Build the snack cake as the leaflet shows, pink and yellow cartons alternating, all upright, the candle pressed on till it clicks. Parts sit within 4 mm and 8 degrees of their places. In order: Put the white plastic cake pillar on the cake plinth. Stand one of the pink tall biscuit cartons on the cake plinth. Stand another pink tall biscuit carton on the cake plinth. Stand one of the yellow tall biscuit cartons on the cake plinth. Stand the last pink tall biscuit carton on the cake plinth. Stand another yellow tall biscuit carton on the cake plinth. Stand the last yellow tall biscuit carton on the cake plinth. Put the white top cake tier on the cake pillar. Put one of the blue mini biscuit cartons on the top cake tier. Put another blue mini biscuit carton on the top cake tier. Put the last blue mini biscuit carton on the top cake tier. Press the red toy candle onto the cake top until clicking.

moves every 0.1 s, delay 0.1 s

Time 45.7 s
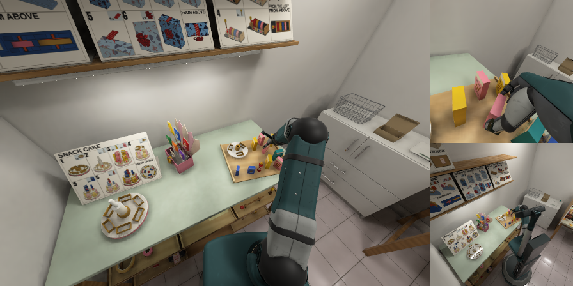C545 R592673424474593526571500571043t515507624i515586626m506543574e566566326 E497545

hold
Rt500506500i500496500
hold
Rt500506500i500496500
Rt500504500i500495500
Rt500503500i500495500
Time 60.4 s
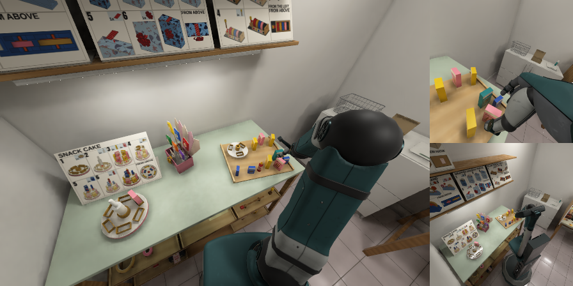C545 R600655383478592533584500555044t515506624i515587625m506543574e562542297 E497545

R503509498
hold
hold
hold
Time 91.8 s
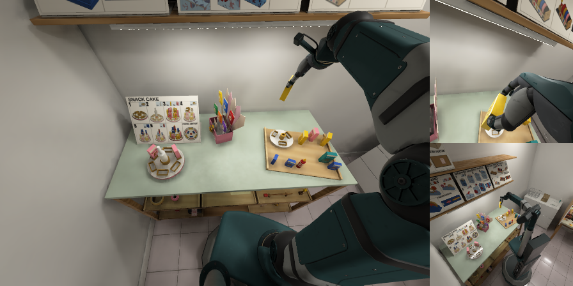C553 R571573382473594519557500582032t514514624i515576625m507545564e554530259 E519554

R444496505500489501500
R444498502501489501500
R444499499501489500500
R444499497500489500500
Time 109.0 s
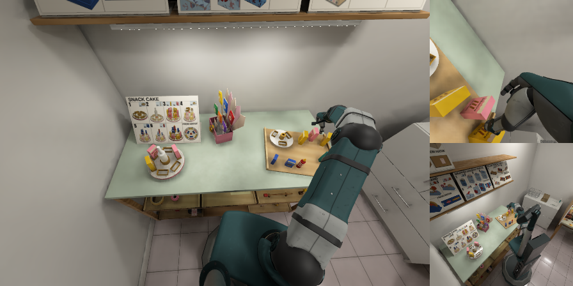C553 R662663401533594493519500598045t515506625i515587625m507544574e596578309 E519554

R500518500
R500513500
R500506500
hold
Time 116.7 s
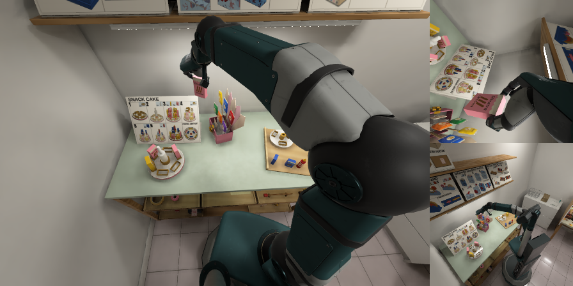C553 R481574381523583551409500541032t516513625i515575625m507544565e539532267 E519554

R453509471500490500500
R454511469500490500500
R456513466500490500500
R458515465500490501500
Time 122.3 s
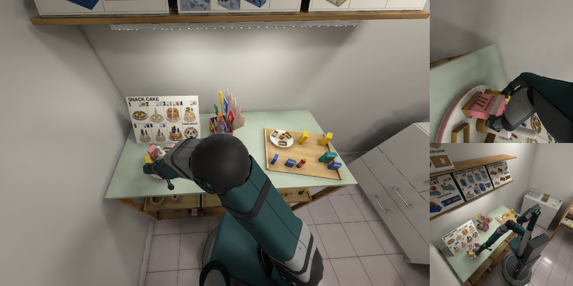C553 R428666335498583556400500496034t515512624i515576625m507545564e504552279 E519554

R500487500t499492500i500511500m500499502
R501476501t500494500m500499505
R504463504500502500500t500498500m500500506
R507453508499503500500m500500506
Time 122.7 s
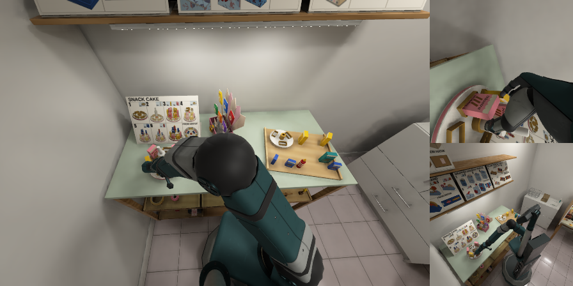C553 R429659335498583556400500496045t515505624i515586625m507544568e509547276 E519554

R508448511499504500500m500500505
R509448513499504500500
R510448513499504500500
R511448514499504500500
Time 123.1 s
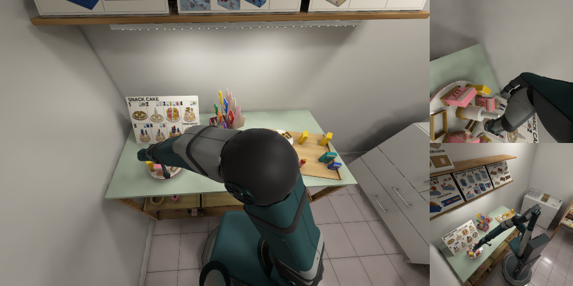C553 R432637340501584555400500501045t515506624i515587625m507544574e519539270 E519554

R513450516499505500500
R515452519499506500500
R520457525499508501500
R526463530498509501500
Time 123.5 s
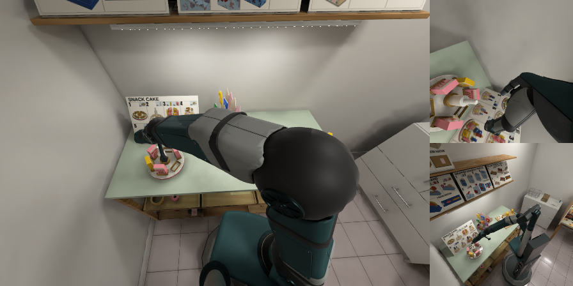C553 R438616347504585553400499509045t515506624i515587625m507544574e528535267 E519554

R531470533498511501500
R535475534497511501500
R538478535497512501500
R540481535498512501500
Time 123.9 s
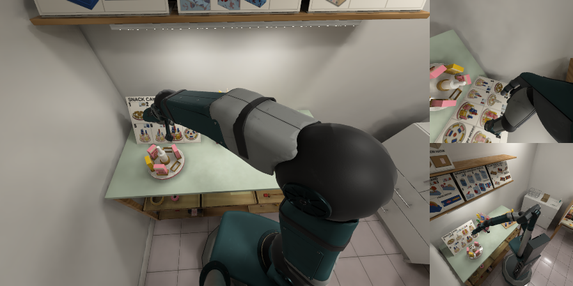C553 R451604360511587549403498525045t515506624i515587625m507544574e532534268 E519554

R542484534498513501500
R544487533497513501500
R546489531498513501500
R547491530498513502500
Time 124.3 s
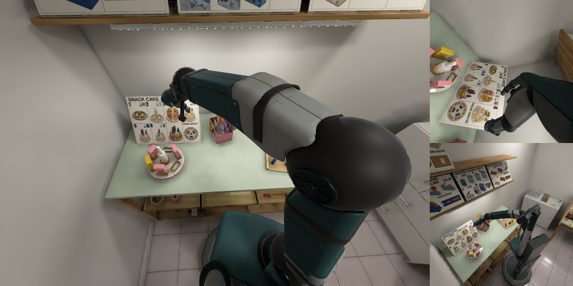C553 R468598373518589542410498543045t515506624i515587625m507544574e536534270 E519554

R549491529498513502500
R550492527498513501500
R551494525498513502500
R552495523498513502500
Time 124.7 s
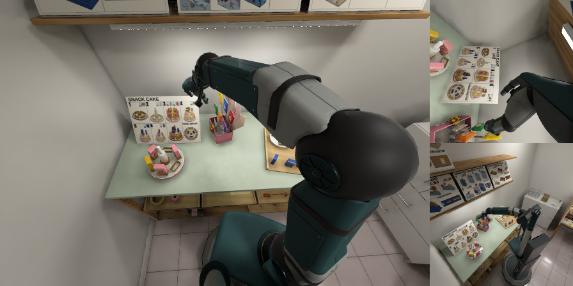C553 R489594385523591535420497559045t515506624i515587625m507544574e540534272 E519554

R553496520498513502500
R553496519498513502500
R554497517498513502500
R555498515498513502500
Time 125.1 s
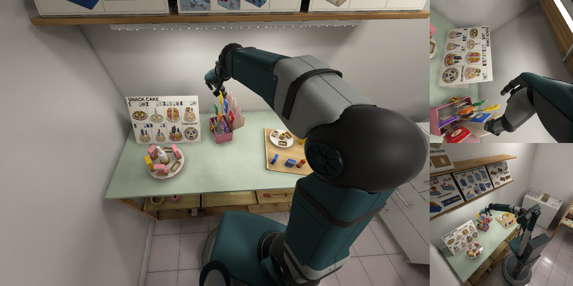C553 R510593392526593528433497574045t515506624i515587625m507544574e544534275 E519554

R556498512499513502500
R556498510499513502500
R556499509499514502500
R557500508499514502500
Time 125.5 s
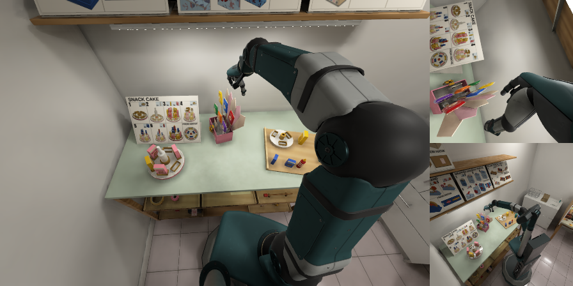C553 R533592397527594520449496586045t515506624i515587625m507544574e549534276 E519554

R557501505499513502500
R557501502499513502500
R557502500499514503500
R557502500499514503500
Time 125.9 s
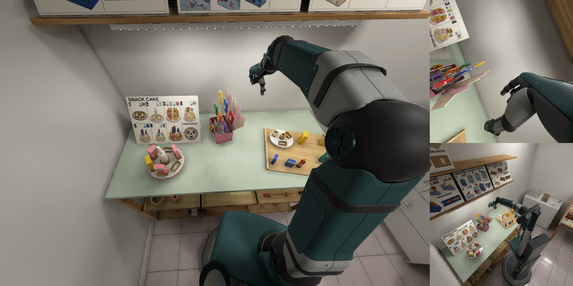C553 R556592398527596513467496594045t515506624i515587625m507544574e553535277 E519554

R557503498499513502500
R557504496499513502500
R556504494499513502500
R556505492499513502500
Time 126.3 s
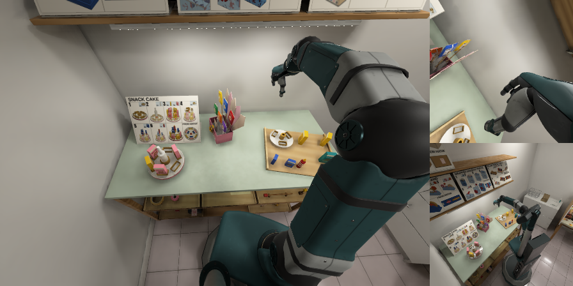C553 R579594397524597506487497599045t515506624i515587625m507544574e559536279 E519554

R556507491499513502500
R556507490500513502500
R555508489500513502500
R554510488500513502500
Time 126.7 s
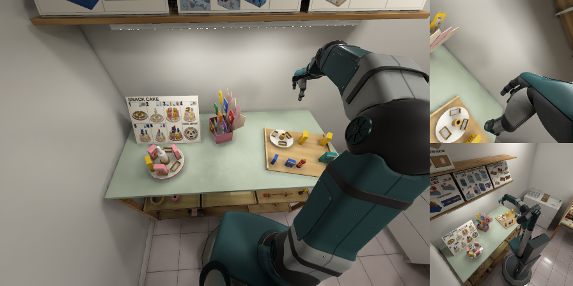C553 R602597393521598501507497600045t515506624i515587625m507544574e565537280 E519554

R554512487500513502500
R554513486500513502500
R553516485500512502500
R551518486500512502500
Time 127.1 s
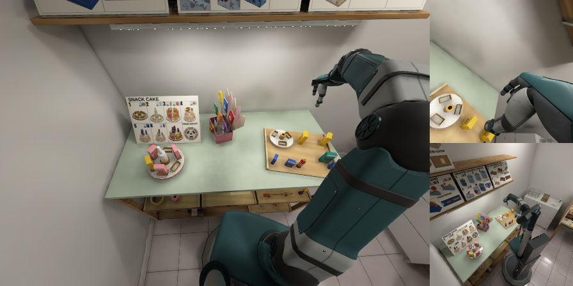C553 R624602388517599497526498597045t515506624i515587625m507544574e572540283 E519554

R550522487500511502500
R549525489500510501500
R546529492501509501500
R541530495501508501500
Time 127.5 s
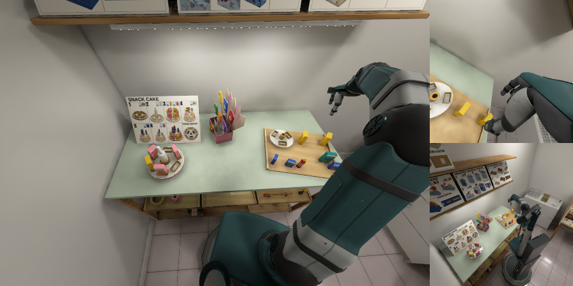C553 R644612383513599495540499591045t515506624i515587625m507544574e581545287 E519554

R526520497
R510508498500502500500
R501500498
hold
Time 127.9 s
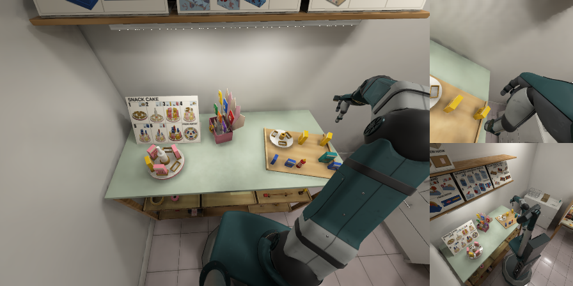C553 R652619382512599495546499589045t515506624i515587625m507544574e584548289 E519554

R503503501
R513517504500501500500
R524532506500503500500
R530542509500503500500
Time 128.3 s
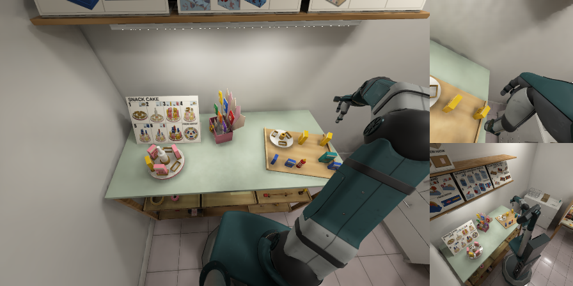C553 R656624383512599494547499588045t515506624i515587625m507544574e588552292 E519554

R531544510500503500500
R530544510501503500500
R529544510501504500500
R529542509501504500500
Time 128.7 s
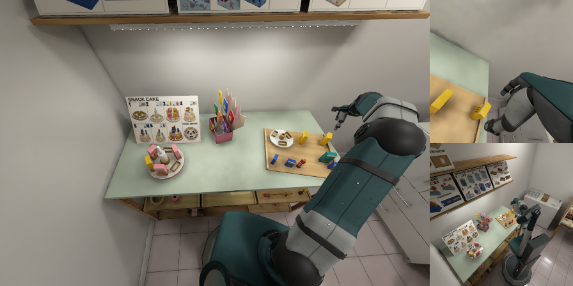C553 R669643387511599494551500586045t515506624i515587625m507544574e598567300 E519554

R526539508501503500500
R518531506
R510522503500501500500
R505511500
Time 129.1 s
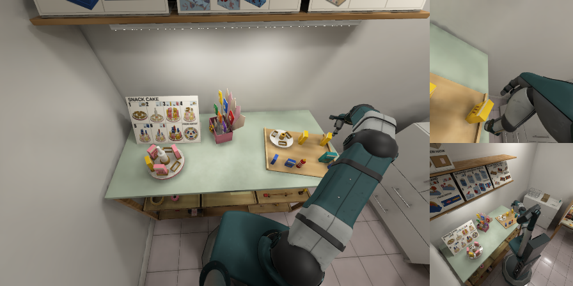C553 R678658390510599494555500584045t515506624i515587625m507544574e604581304 E519554

hold
R500500500
hold
hold
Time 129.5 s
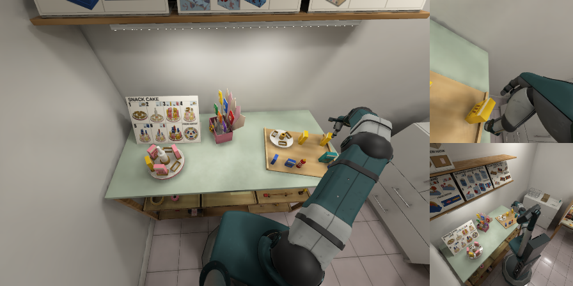C553 R679660390509599494555500584045t515506624i515587625m507544574e605581304 E519554

hold
R500505500501500500500
R500512501501501500500
R500518500
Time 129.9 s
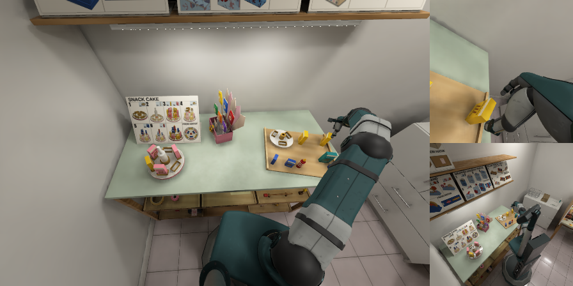C553 R679662391509599494555499583045t515506624i515587625m507544574e605582305 E519554

R500520500
R499518500
R500512500
R500507500
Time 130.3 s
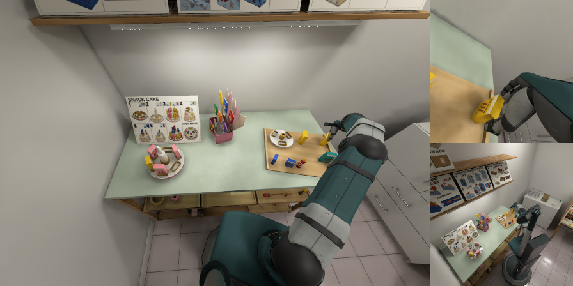C553 R679669391509599494556499583045t515506624i515587625m507544574e606586306 E519554

hold
hold
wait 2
Rt500505500i500495500
hold
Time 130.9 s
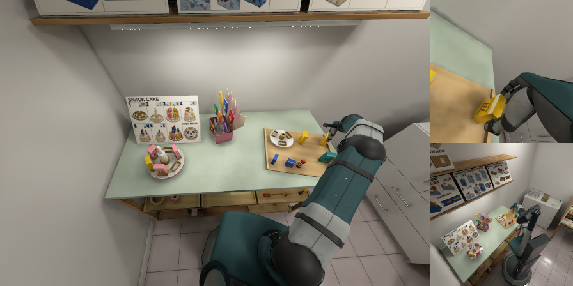C553 R679670391509599495556499583043t515507624i515586625m507544574e606586306 E519554

Ri500495500
Rt500504500i500495500
Rt500504500i500495500
Ri500495500
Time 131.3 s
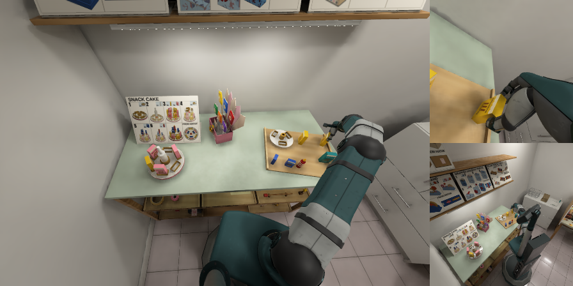C553 R679670391509599495556499583034t515513624i515579625m507544574e606586306 E519554

Rt500504500i500495500
Rt500501500i500499500
R500500500499499499500m500500499
R499500500498495497500
R498501501497492495500t500502500i500498500
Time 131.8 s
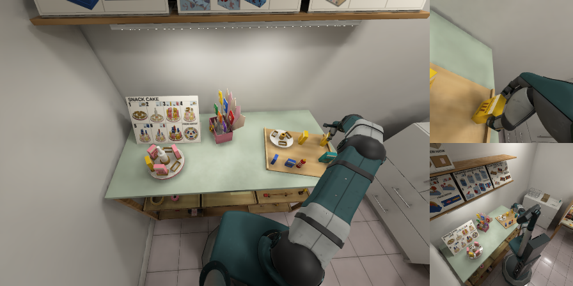C553 R679670391511599493553499585033t515513624i515578625m507544573e606586306 E519554

R498501501496489493500m500500499
R498502500496487491500
R498502500496487490500
R498501500496487490500
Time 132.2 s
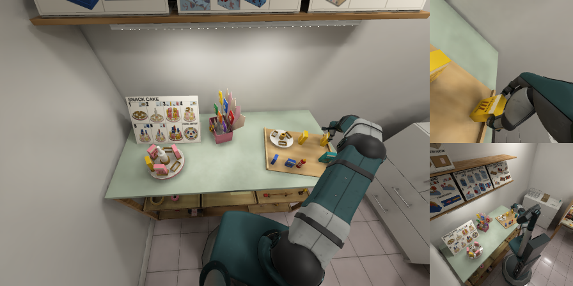C553 R678670391525596491537499593033t515513624i515578626m507544572e605584306 E519554

R498501500496488490500
R497501500497488490500
R497501500497488489500
R498501500498489488500
